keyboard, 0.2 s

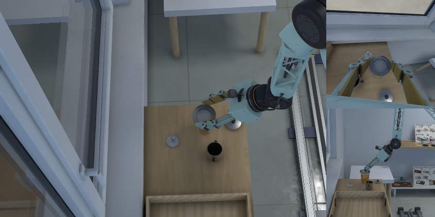R 32 1743 891, -67 72 17, 25 0 97, 84. Camera 1870, -6 88 46, 100 7 0

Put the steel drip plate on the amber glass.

> d1 f8 w1 x9
